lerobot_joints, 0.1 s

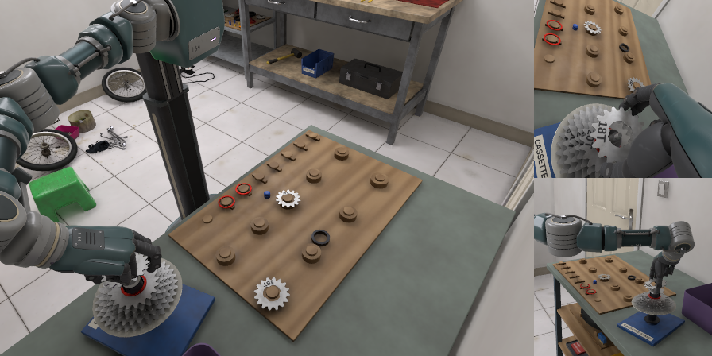R joints 69 81 -64 49 121 -93 -81, 427 -587 166, -9 6 -99, 61 80 -1, 69, tips 16 6 124, 24 92 125, 6 88 125, -10 42 58, -22 41 53. Torso joints 713. Base. Camera 815 -719 653, -42 61 -67, 84 55 -4
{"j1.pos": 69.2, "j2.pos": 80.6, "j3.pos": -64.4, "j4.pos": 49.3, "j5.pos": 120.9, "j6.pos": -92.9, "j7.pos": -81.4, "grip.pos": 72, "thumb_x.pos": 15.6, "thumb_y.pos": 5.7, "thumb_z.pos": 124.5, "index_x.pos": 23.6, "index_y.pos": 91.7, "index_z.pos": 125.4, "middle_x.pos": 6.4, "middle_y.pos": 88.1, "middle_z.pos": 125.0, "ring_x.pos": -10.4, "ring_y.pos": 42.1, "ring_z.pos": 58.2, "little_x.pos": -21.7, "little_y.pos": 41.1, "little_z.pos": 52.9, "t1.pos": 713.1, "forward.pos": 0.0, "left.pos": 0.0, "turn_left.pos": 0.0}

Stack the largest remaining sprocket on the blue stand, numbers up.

{"j1.pos": 69.9, "j2.pos": 78.4, "j3.pos": -64.4, "j4.pos": 45.4, "j5.pos": 120.0, "j6.pos": -95.6, "j7.pos": -81.7, "grip.pos": 57, "thumb_x.pos": 14.6, "thumb_y.pos": 11.7, "thumb_z.pos": 124.5, "index_x.pos": 23.8, "index_y.pos": 86.8, "index_z.pos": 125.2, "middle_x.pos": 6.4, "middle_y.pos": 87.0, "middle_z.pos": 124.9, "ring_x.pos": -10.6, "ring_y.pos": 42.4, "ring_z.pos": 58.2, "little_x.pos": -21.2, "little_y.pos": 40.8, "little_z.pos": 53.2, "t1.pos": 713.1, "forward.pos": -0.1, "left.pos": 0.0, "turn_left.pos": 0.0}
